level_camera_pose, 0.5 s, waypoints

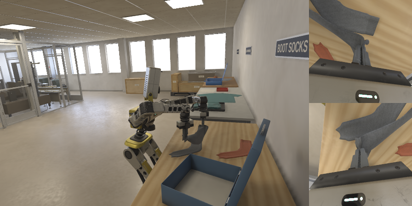R 186 561 1217, 0 100 0, 94 0 35, 4. L 365 562 1426, 0 100 0, 23 0 97, 3. Base. Camera 1513, -1 24 97, 100 6 0
R547640554500600500594500535004 L591640606500600500523500597003 B500500500

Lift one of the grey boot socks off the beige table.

R544650551500600500594500533005 L590650603500600500523500597000
